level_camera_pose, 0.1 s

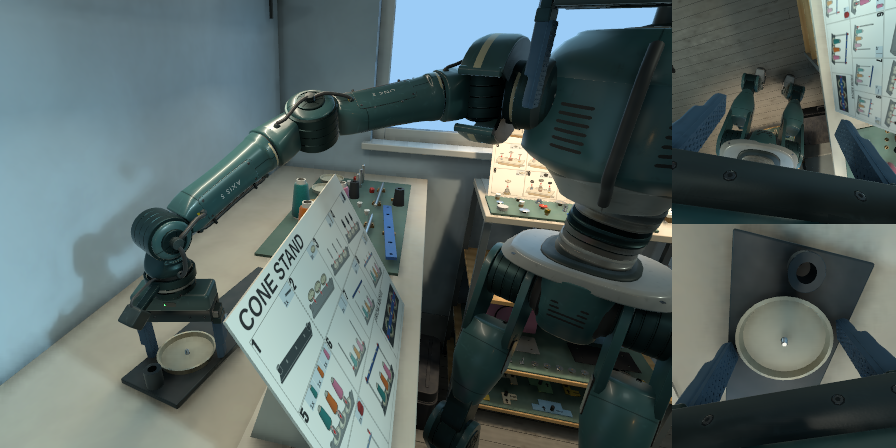R -227 449 476, 2 100 3, -100 2 -2, 99. L 237 38 349, 0 100 0, -76 0 65, 110. Base. Camera 1295, 1 42 91, 100 -3 0
R443612369502600503400502498099 L559510337500600500424500565110 B500500500

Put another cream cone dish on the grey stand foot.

R443610369
